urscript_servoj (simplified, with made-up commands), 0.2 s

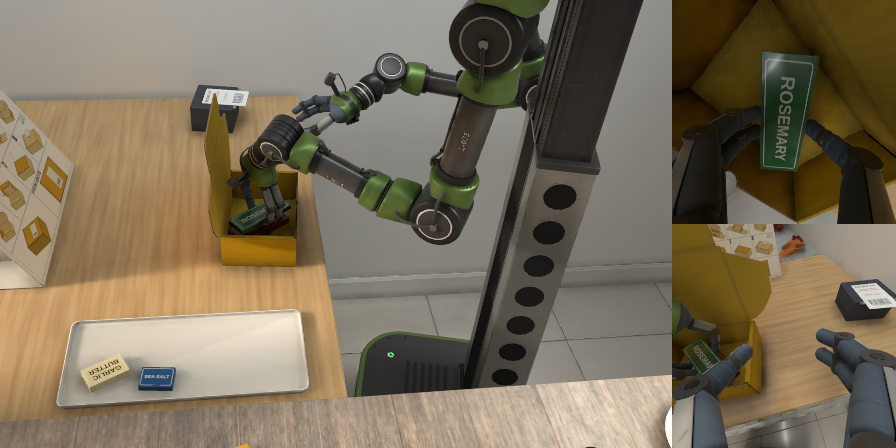R joints -4 -34 131 56 -52 47, 439 -123 170, 88 7 -47, 8 -100 0, 69, tips 0 -44 145, 12 43 147, -12 43 147. L joints -16 -1 107 15 -69 157, 491 73 59, -1 0 -100, 78 -62 0, 45, tips 0 31 145, 12 -32 147, -12 -32 147. Torso joints 721. Base. Camera 212 1328 1096, 7 -77 -64, -99 -13 5
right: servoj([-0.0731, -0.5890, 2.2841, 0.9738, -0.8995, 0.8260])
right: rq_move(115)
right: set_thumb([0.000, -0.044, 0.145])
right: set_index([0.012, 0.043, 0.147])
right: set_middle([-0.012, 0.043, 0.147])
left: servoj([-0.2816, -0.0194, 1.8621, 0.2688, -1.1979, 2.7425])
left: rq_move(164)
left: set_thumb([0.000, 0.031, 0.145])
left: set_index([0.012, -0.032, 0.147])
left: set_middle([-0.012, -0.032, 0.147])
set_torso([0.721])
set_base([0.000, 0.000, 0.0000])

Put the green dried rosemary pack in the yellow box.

right: servoj([-0.0724, -0.5889, 2.2837, 0.9747, -0.8998, 0.8249])
right: rq_move(114)
left: servoj([-0.2792, -0.0295, 1.7999, 0.2799, -1.1245, 2.7190])
left: rq_move(194)
left: set_thumb([0.000, 0.025, 0.144])
left: set_index([0.012, -0.026, 0.146])
left: set_middle([-0.012, -0.026, 0.146])
